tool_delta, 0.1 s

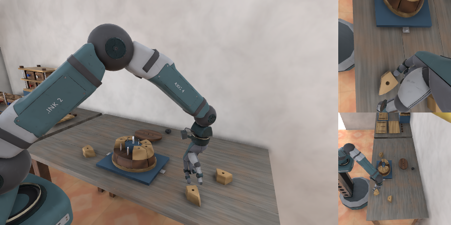R 102 434 507, 12 78 -61, -33 61 72, 44, tips 15 6 125, 15 87 125, 6 43 74. Base. Camera 514, 1 34 94, 100 -3 0

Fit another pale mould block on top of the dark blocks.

R500502500501493471499t500500500i500500500m500500500 B500500500
